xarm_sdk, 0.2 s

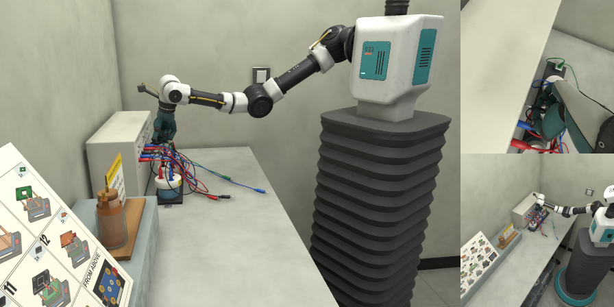R 554 -528 144, 52 24 -82, -50 -69 -52, 0, tips 17 36 106, 18 56 109, 6 45 63, -10 44 56, -22 42 51. Base. Camera 1017 562 512, -56 -76 -33, -80 59 0
arm.set_servo_cartesian([553.7, -528.2, 144.5, -147.8, -13.9, -44.4])
arm.set_gripper_position(0)
arm.move_thumb(17.4, 36.1, 106.4)
arm.move_index(18.4, 56.0, 108.8)
arm.move_middle(6.3, 45.4, 62.6)
arm.move_ring(-10.0, 43.7, 55.8)
arm.move_little(-21.9, 42.2, 50.6)
base.move(0.0, 0.0, 0.0)

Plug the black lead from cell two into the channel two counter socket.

arm.set_servo_cartesian([554.9, -528.6, 144.8, -147.7, -14.1, -44.4])
arm.move_thumb(22.3, 61.0, 88.5)
arm.move_index(24.5, 32.9, 89.9)
arm.move_middle(6.3, 44.8, 62.5)
arm.move_ring(-10.3, 43.4, 55.2)
arm.move_little(-21.4, 41.6, 49.8)
base.move(0.1, -0.1, 0.0)
